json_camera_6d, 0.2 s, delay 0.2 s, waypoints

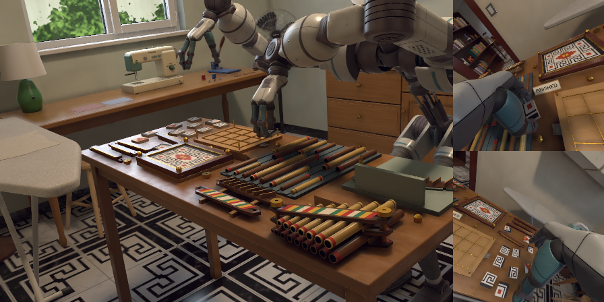R -96 -351 1762, 10 95 31, -83 26 -50, 119, tips 21 -14 152, 30 130 154, 6 130 155. L 127 -71 1427, 10 95 30, 49 -31 82, 46, tips 22 -25 153, 30 -91 154, 6 -91 154. Base. Camera 1265, -10 -95 -31
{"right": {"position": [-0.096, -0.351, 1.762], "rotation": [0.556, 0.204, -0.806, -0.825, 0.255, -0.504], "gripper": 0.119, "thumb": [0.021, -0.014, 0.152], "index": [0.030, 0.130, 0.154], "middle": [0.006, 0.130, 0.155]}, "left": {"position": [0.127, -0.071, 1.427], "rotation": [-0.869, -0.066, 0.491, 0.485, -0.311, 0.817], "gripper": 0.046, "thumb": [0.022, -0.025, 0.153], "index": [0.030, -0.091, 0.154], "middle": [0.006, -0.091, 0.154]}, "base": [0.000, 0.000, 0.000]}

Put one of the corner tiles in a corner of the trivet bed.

{"right": {"position": [-0.096, -0.350, 1.762], "rotation": [0.555, 0.203, -0.806, -0.825, 0.254, -0.504], "gripper": 0.119, "thumb": [0.021, -0.014, 0.152], "index": [0.030, 0.130, 0.154], "middle": [0.006, 0.130, 0.155]}, "left": {"position": [0.118, -0.099, 1.535], "rotation": [-0.710, -0.152, 0.687, 0.697, -0.283, 0.658], "gripper": 0.031, "thumb": [0.023, -0.034, 0.151], "index": [0.030, -0.086, 0.153], "middle": [0.006, -0.087, 0.153]}, "base": [0.000, 0.000, 0.000]}
